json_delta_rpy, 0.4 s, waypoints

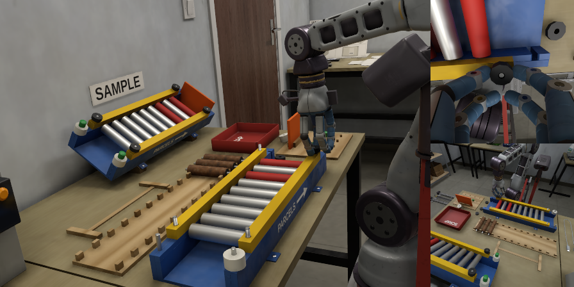R 475 -86 88, -10 1 -100, -4 -100 0, 24, tips 18 -21 147, 18 20 147, -18 10 144, -18 -10 144. Camera 205 887 434, 48 -83 -30, -88 -47 -10

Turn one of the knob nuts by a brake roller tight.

{"arm": {"position": {"x": 6.9, "y": 13.0, "z": 0.2}, "rotation": {"roll": 0.0, "pitch": 0.0, "yaw": -53.6}, "grip": 0.07, "thumb": {"thumb_x": 0.4, "thumb_y": 5.5, "thumb_z": -1.9}, "index": {"index_x": -1.0, "index_y": -5.4, "index_z": -1.8}, "middle": {"middle_x": 0.0, "middle_y": 4.3, "middle_z": 1.5}, "ring": {"ring_x": 0.0, "ring_y": -4.6, "ring_z": 1.5}}}
